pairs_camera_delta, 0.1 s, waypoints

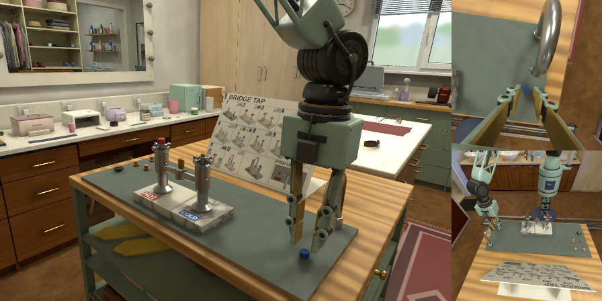R 164 169 593, -3 95 30, 77 21 -59, 33. Camera 1257, 4 -95 -30

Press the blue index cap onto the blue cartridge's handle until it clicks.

position x=-3 y=+15 z=+5 rotation rx=-0.1 ry=-0.6 rz=+0.1
